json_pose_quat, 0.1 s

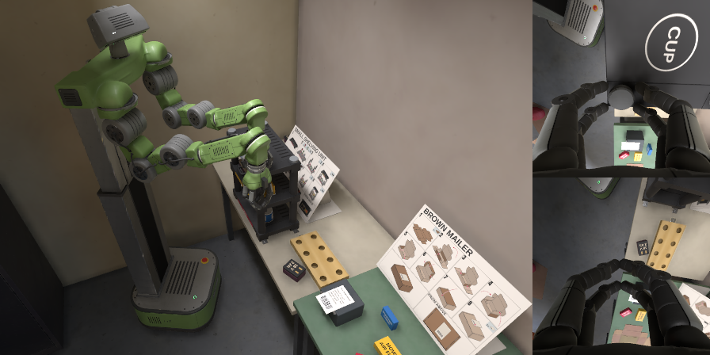R 558 -325 1159, 0 0 -100, 76 65 0, 0, tips 18 -8 146, 18 5 146, -18 6 146, -18 -7 146. L 529 -86 1132, 0 0 -100, 88 48 0, 37, tips 19 26 146, 18 -26 146, -18 -27 146, -18 27 146. Base. Camera 694 -1267 2022, -9 78 -62, 100 9 -3
{"right": {"position": [0.558, -0.325, 1.159], "rotation": [0.002, -0.419, -0.908, 0.000], "gripper": 0.000, "thumb": [0.018, -0.008, 0.146], "index": [0.018, 0.005, 0.146], "middle": [-0.018, 0.006, 0.146], "ring": [-0.018, -0.007, 0.146]}, "left": {"position": [0.529, -0.086, 1.132], "rotation": [0.001, 0.512, 0.859, -0.002], "gripper": 0.037, "thumb": [0.019, 0.026, 0.146], "index": [0.018, -0.026, 0.146], "middle": [-0.018, -0.027, 0.146], "ring": [-0.018, 0.027, 0.146]}, "base": [0.000, 0.000, 0.000]}

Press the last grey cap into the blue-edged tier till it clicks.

{"right": {"thumb": [0.018, -0.006, 0.145], "index": [0.018, 0.001, 0.145], "middle": [-0.018, 0.003, 0.144], "ring": [-0.018, -0.004, 0.144]}, "left": {"gripper": 0.038, "thumb": [0.019, 0.027, 0.147], "index": [0.018, -0.028, 0.146], "middle": [-0.018, -0.028, 0.147], "ring": [-0.018, 0.028, 0.146]}}
